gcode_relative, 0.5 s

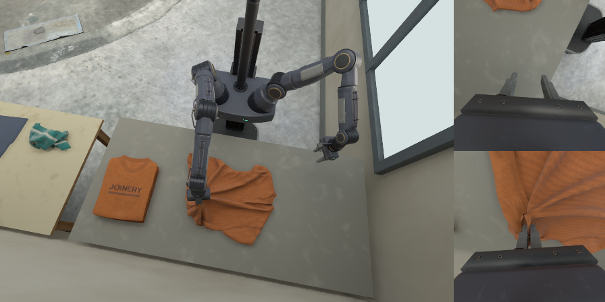R 696 -103 911, 21 0 -98, -26 96 -6, 4. L 367 469 1012, 5 -17 -98, -96 -27 0, 50. Base. Camera 865 26 2069, -38 -3 -92, -17 98 4

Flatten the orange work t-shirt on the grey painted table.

T1 G91 G1 X0.3 Y0.3 Z0.0 A0.0 B0.1 C0.4 S40.2
